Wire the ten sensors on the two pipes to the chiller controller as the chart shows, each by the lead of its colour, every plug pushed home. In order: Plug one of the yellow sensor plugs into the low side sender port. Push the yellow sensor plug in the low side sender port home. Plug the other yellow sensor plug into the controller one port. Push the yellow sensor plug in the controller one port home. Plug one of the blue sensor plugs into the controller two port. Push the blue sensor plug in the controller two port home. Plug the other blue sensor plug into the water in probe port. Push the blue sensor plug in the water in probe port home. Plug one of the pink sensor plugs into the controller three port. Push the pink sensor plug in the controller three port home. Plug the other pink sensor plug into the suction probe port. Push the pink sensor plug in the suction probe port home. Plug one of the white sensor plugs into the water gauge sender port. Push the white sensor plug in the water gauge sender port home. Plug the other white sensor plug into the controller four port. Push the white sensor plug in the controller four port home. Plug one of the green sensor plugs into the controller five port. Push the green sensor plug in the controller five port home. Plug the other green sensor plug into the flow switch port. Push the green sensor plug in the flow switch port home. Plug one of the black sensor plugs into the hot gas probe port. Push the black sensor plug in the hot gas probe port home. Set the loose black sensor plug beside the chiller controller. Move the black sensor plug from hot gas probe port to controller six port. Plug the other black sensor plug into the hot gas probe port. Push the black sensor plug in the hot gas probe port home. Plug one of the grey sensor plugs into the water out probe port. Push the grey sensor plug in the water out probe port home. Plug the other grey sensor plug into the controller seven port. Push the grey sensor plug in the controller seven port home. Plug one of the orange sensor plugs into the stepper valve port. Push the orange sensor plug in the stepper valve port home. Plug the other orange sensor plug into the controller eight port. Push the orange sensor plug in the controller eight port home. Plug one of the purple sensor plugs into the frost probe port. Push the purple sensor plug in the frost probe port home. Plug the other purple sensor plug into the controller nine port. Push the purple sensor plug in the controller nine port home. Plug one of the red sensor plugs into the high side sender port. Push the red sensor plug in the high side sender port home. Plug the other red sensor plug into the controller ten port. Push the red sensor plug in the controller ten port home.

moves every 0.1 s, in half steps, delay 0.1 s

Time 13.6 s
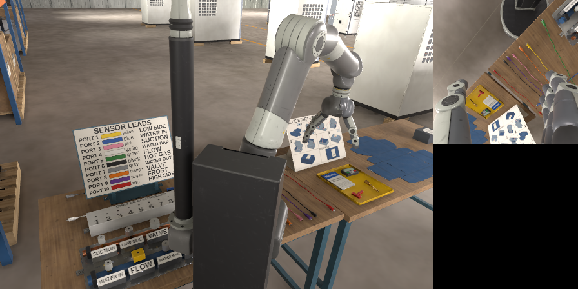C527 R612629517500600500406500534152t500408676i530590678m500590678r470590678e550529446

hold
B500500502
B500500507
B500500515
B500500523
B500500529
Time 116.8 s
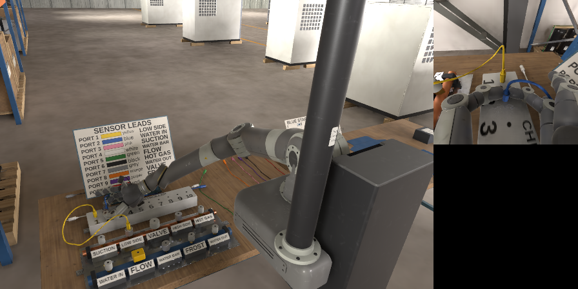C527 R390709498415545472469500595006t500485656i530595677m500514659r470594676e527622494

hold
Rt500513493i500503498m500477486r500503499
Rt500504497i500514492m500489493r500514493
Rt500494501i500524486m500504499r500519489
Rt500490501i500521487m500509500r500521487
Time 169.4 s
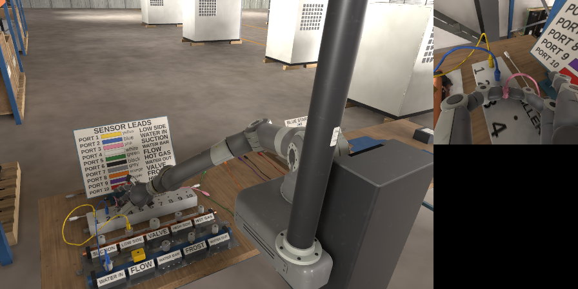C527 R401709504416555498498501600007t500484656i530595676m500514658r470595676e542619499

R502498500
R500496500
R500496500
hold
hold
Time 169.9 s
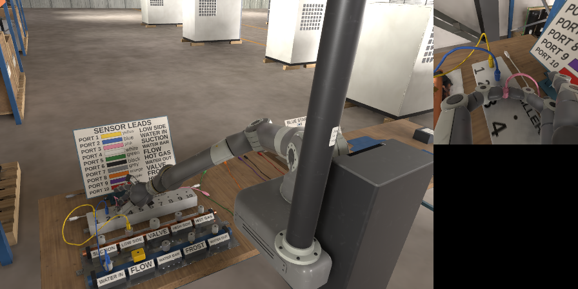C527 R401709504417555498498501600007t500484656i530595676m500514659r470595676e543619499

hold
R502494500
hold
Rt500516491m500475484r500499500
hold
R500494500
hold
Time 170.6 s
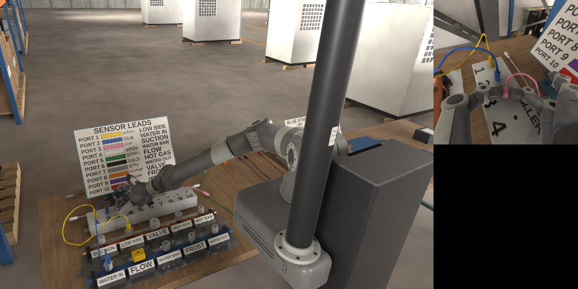C527 R401709504417555498498501600007t500484657i530595676m500514659r470594676e543619499

R502494500
Rt500515491
Rt500510494i500507497m500482489r500508496
Rt500499498i500520489m500497496r500517491
Rt500491500m500508500r500525485
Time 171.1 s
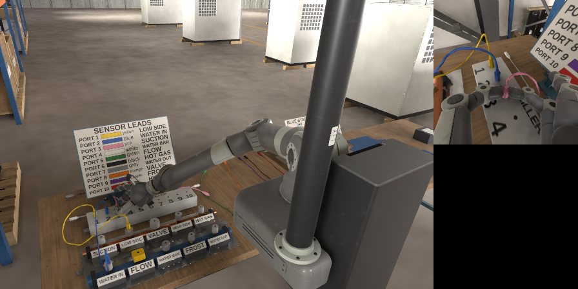C527 R401709504416555498498501600007t500484657i530596675m500514659r470596676e543619499

Rt500490501i500518488m500510501r500517489
Rt500491501i500512490m500510501r500515489
Rt500495501i500510492m500505501
Rt500499500m500501500
hold
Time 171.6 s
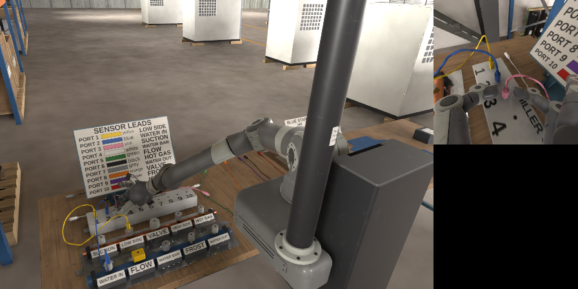C527 R401708504416555498498501600027t500474658i530622660m500524660r470623659e543619500

R504496499
R510488500
R518472501
R524456500
R526434500e545466515
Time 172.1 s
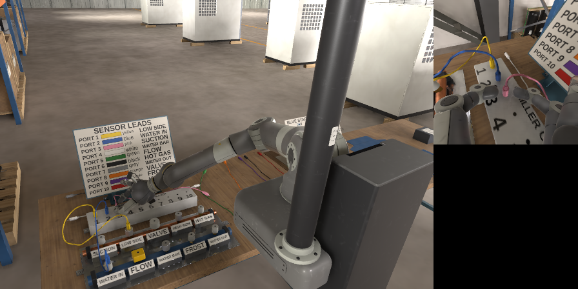C527 R404704504417555498498501600026t500474658i530625657m500524660r470624657e549617501

R529418501e541446517
R530408507500496498500e530406521
R530410509e514374520
R531430513501496496500e496368513
R531452515501494496500e482368501
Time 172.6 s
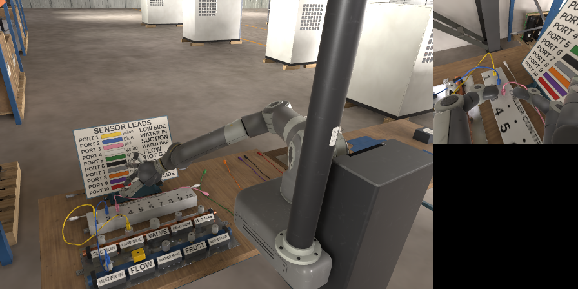C527 R411683506417556497497500600026t500474658i530625657m500524660r470624657e557600505

R531462517e462360490
R534464523502496498500e460360480
R549464528501494494500e465370472
R567462535501494492500e474376464
R581466545502494489500
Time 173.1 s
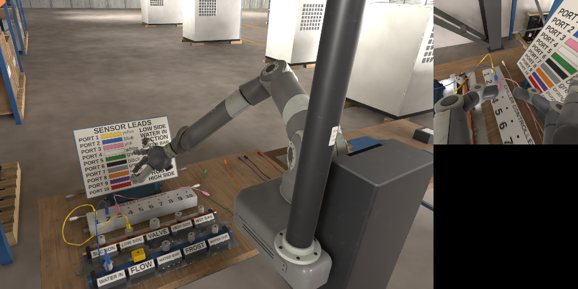C527 R422671511419558495493499600026t500474658i530625657m500524660r470624657e552566502

R586472550502494487500
R588478554504494485500
R589482556505494481500
R591488556504494477500
R588494554504496475500
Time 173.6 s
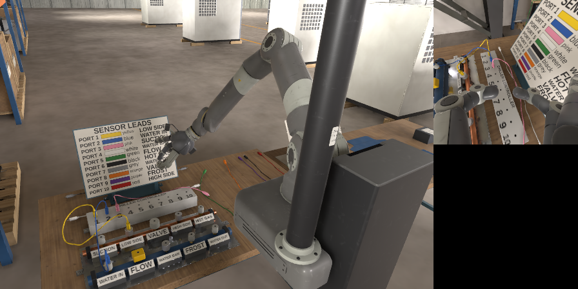C527 R446664525427568493488497599026t500474658i530625657m500524660r470624657e548542492

R586504554505496471500
R584514555506496466500
R577526550508498464500
R570540543508500464500
R559554537508500462500
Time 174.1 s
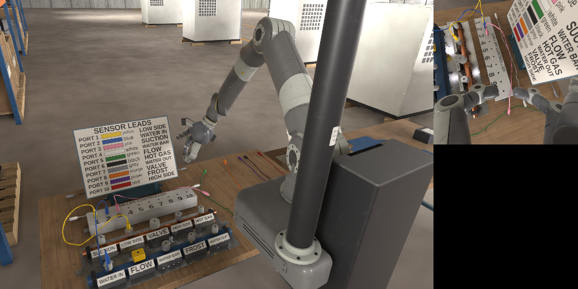C527 R471666540449586496484496599026t500474658i530625657m500524660r470624657e540534485

R548566532509500460500
R535574527510500462500
R528578520510500462500
R523580514510500462500
R518580513510500462500
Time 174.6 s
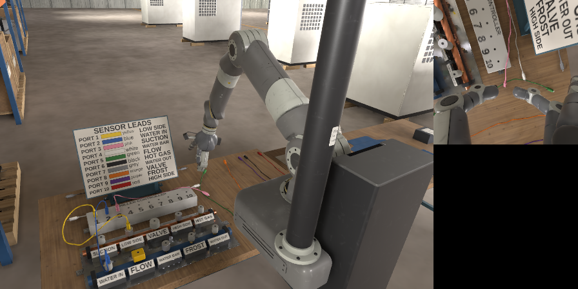C527 R485686549484599503483495598026t500474658i530625657m500524660r470624657e515547483

R514574512509500468500
R512566508508500474500
R511550506505500483500
R507532503505500491500
R502518502503500495500
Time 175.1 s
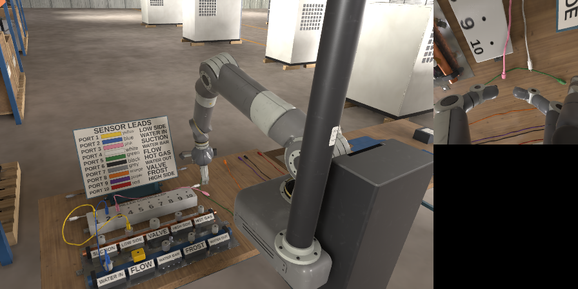C527 R490702552507600507483494598026t500474658i530625657m500524660r470624657e502561480

hold
R500502500
hold
hold
hold
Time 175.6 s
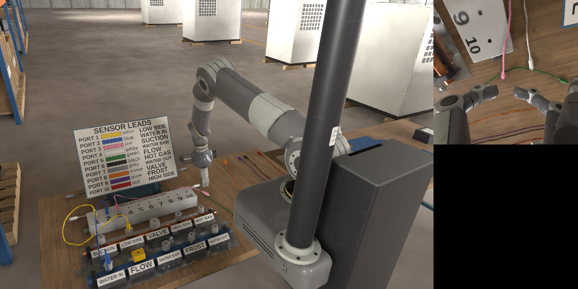C527 R490704552509599509483493598026t500474658i530625657m500524660r470624657e500564480

hold
hold
R500502500
hold
R500502500
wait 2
R502508500499498504500
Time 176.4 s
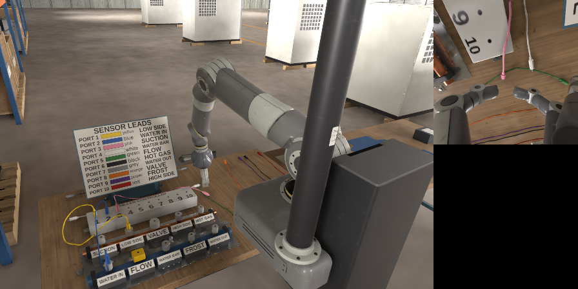C527 R490704552509599509483493598026t500474658i530625657m500524660r470624657e500564480

R504518499497498509500
R508534501496498515500
R508548501495496521500
R506554501495496521500
R505552503499498516500
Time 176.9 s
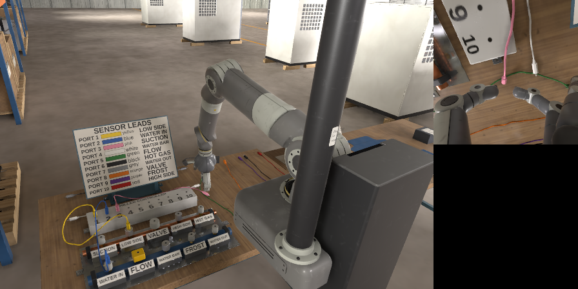C527 R491712552498600506481494598026t500474658i530625657m500524660r470624657e509567487

R504544499500498512500
R500530500
R500518500
R500510500
hold
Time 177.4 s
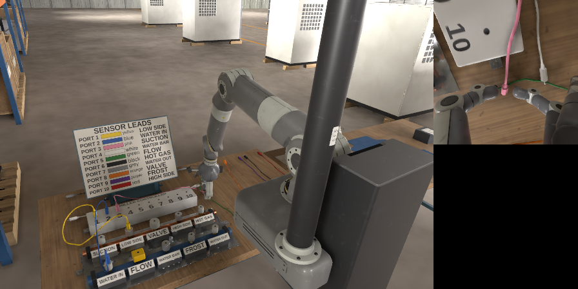C527 R491722552490599505480493598026t500474658i530625657m500524660r470624657e516574493

hold
hold
hold
hold
Rt500505500m500495500
hold
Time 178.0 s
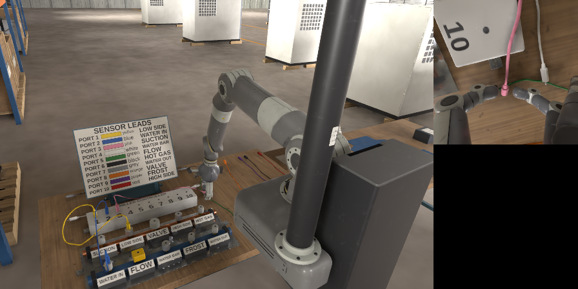C527 R492723552489599505480493598025t500475658i530625657m500523660r470624657e517574493

Rt500505500
Rt500504500m500495500
Rm500495500
Rt500503500
Rt500503500m500495500
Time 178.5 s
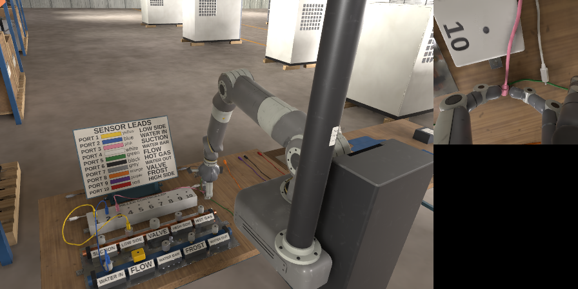C527 R492723552489599505480493598012t500480658i530625657m500516660r470624657e517574493

Rt500504500m500495500
Rt500499500m500499500
Rt500505497i500497502m500492495r500498502
Rt500511493i500494505m500482488r500495505
Rt500516490i500493506m500476483r500493506
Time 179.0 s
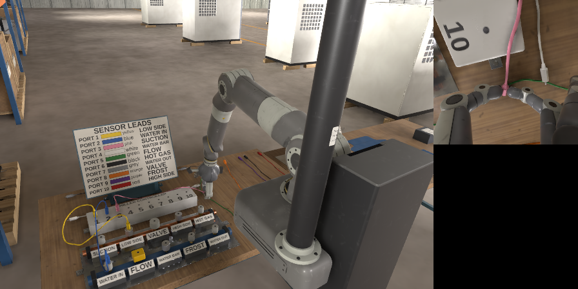C527 R492723552489599505480493598007t500482658i530622659m500512659r470623659e517574493

Ri500492506m500477484r500492507
Rt500514492i500492506m500480488r500492506
Rt500511494i500492506m500485492r500492506
R500496500t500508495i500492505m500489494r500491506
R500492500i500492505m500488494
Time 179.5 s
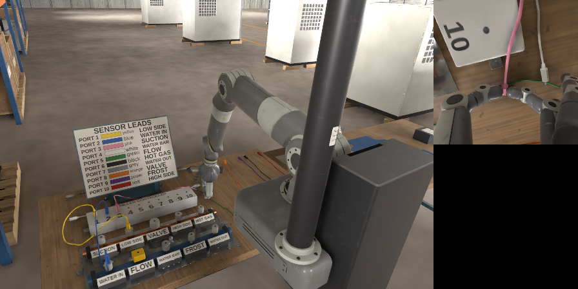C527 R492722552489599505480493598006t500483658i530611668m500512660r470608671e517574493

R500488498i500492505
R500484498i500492505r500504498
R498478500i500492505
R500474502
R500470500498500500500
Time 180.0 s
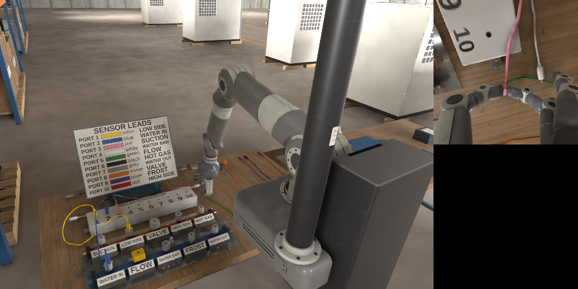C527 R491718552489599505480492598006t500483658i530600674m500512660r470606672e517570493

R500472500i500499500r500499500
R500480500
R500490500r500498501
Ri500498501r500495502
hold
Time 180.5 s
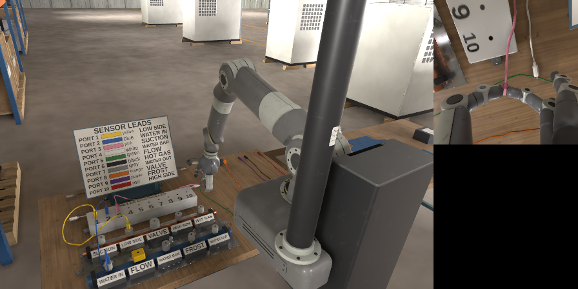C527 R491713552489599505480493598006t500483658i530598675m500512660r470605672e517565492

Ri500497501r500495503
Rr500494503
R502492498
R501482494r500497501
R502464487500498502500r500498501
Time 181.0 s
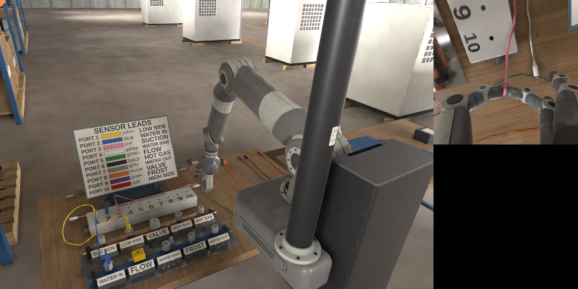C527 R492712552489599505480493598006t500483658i530595676m500512660r470596676e517565492

R501444482499496504500
R500424476497494509500t500509495m500487493e524430484
R497412470496492511500t500510494m500484491r500499500e533420480
R488406466496490511500t500512493m500482489
R478406465494490513500t500514492m500479487
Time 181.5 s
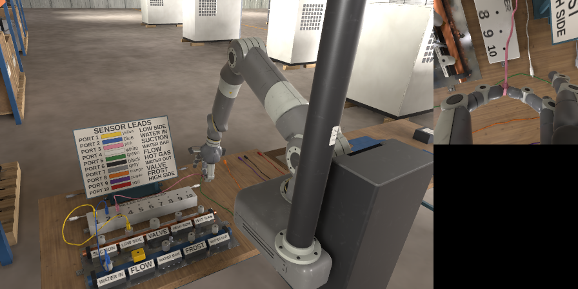C527 R490690544481598503474492596006t500483658i530595676m500512660r470594677e525544486

R470410465494490513500t500515491m500477485
R461414464494490513500t500517489m500475482
R453418463494488513500
R447420460492488514500t500518489m500473482
R442426459492490512500
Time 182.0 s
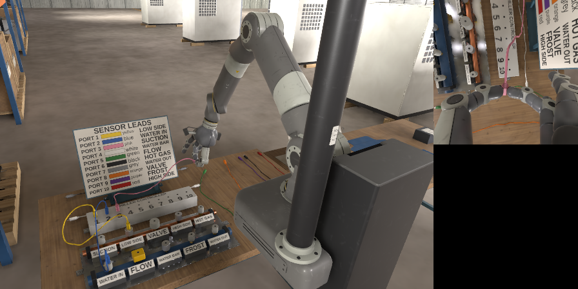C527 R480668535470595497466492594006t500483658i530595676m500512660r470594676e531530479

R438432458492490512500
R433438455492488514500
R433446451494490513500
R430452447494490513500
R427458443492488514500t500516489i500499500m500475483r500499500
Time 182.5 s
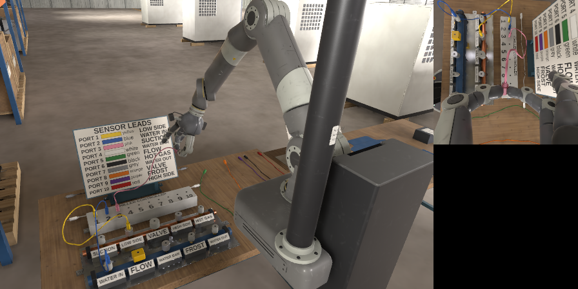C527 R462651522460591488458493591006t500483659i530595676m500512661r470594676e533521472

R425462442492490512500t500513491i500497501m500480487r500497501
R425468440492490512500t500510494i500496502m500485491r500496502
R424472438492490514500t500509494i500498501m500486492r500499501
R424476438492490514500i500501500r500501500
R424478438492490512500t500510494m500485491r500502499
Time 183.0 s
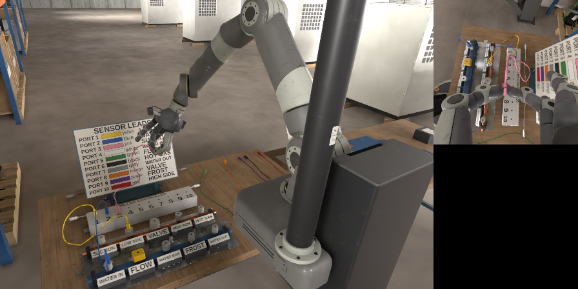C527 R439640503451584477449494586006t500483659i530592678m500512661r470592678e529519468

R422480436492490512500t500509494i500502499m500486492
R424482436492490514500
R424484434492490514500i500501499r500501499
R424486436492490512500t500511493m500484490
R424488436492490512500t500510494m500485491
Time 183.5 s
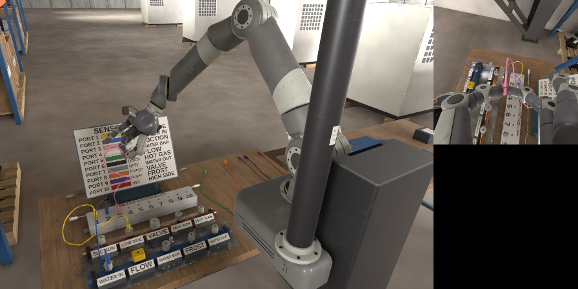C527 R417635484445576465441494581006t500483659i530594676m500512661r470594676e522523468

R424494434492490512500t500509495m500486492e466526502
R426502434492490512500t500511493i500501500m500484490e462532504
R435516440492490512500t500512492m500481488e464540516
R449538448490490512500t500514491m500479486e468552528
R467560461490490512500t500515490m500476484
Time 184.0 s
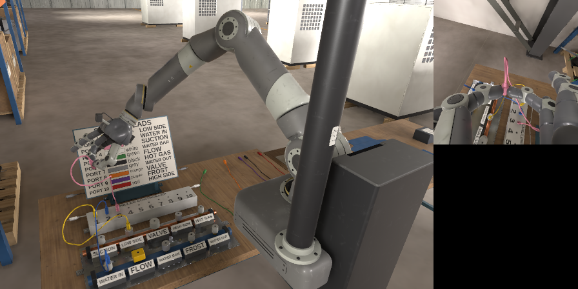C527 R398639466442567453433495574006t500483659i530595676m500512661r470594676e512534471

R488580478490492512500t500517489m500474482
R505594491490492512500t500518488m500473481
R516602499490490512500
R518606501490490510500
R514606498490492510500
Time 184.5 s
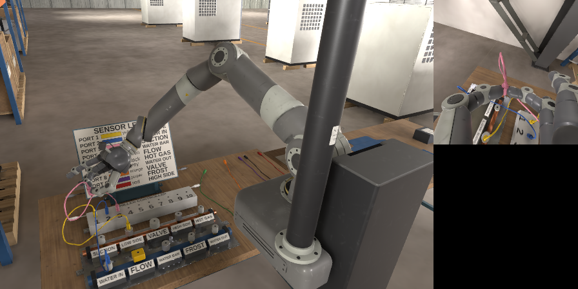C527 R398661463441557443427495569006t500483659i530595676m500512661r470594676e509553482

R511602496491492508500
R509596494493492507500
R507584493495496505500
R505566493496498503500
R503546495
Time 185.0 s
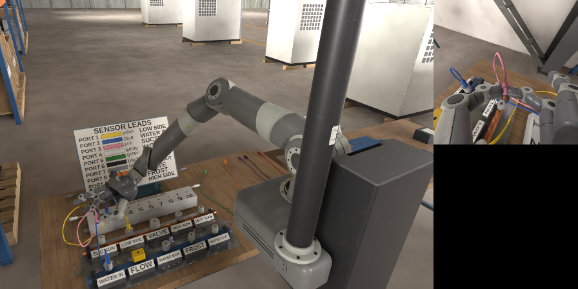C527 R400689461443548434423495563006t500483659i530595676m500512661r470594676e507585489

R502526498t500515490i500498501m500477485r500499501
R500512500500500500500t500512493i500495502m500481489r500496502
R500504500t500510495i500496502m500485492
Ri500499500r500499501
Rt500510494i500502499r500502499
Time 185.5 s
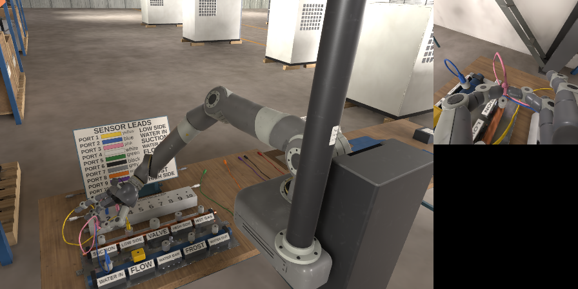C527 R400693461443548434423495563006t500483659i530591678m500512661r470591678e507589489

hold
hold
hold
hold
R500500500498502502500
R502500500496504503500
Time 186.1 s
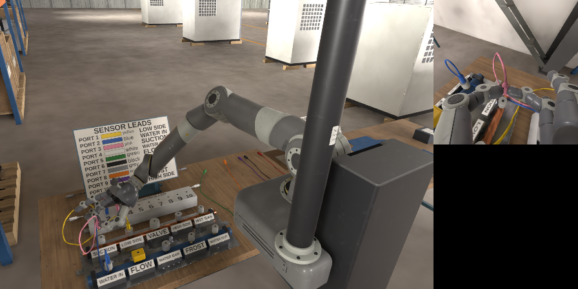C527 R400692461442548434423495563006t500484659i530593677m500512661r470593677e507588489

R502500498495508505500
R502500498491512508500
R502502500490512510500
R502500500491512510500
R502500500493510505500t500511493i500502499m500484490r500501500
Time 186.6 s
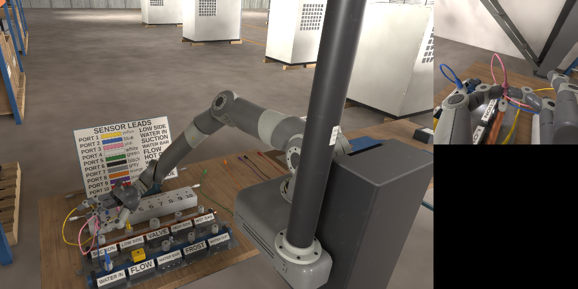C527 R400693460434539436429494570006t500484659i530593677m500512661r470593676e512593493

R502500500494506503500t500510494m500485491
hold
hold
hold
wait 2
R500506500502500500500
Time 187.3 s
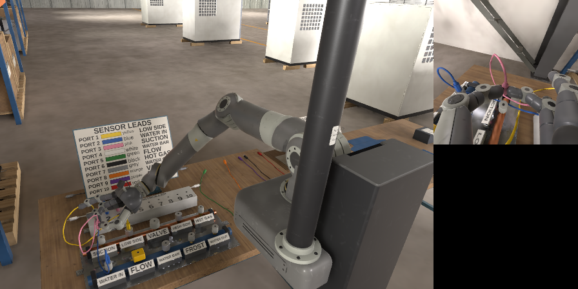C527 R400692460430536438432495573006t500484659i530595676m500512661r470595676e516596494

R500512500504500497500
R500520500507502493500
R500526502510502490500
R502528500509500492500
R500526500505500495500
